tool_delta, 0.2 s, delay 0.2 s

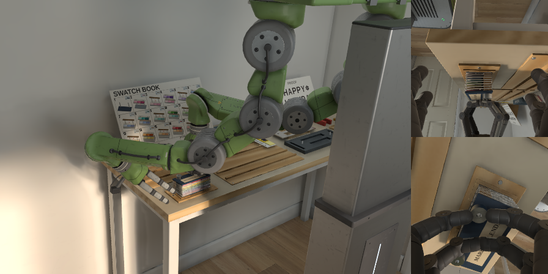R -6 661 1242, -3 100 -6, 89 0 -46, 13, tips 18 -14 130, 18 15 131, -18 5 130, -18 -5 129. L -128 652 1135, 57 70 43, -60 0 80, 126, tips 18 72 147, 18 -72 147, -18 -71 147, -18 71 147. Base. Camera 711, 2 39 92, 100 -4 0

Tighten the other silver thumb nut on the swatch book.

R505513500494500410487t500509496i500486492m500489493r500512493 L500500500t500500500i500500500m500500500r500500500 B500500500
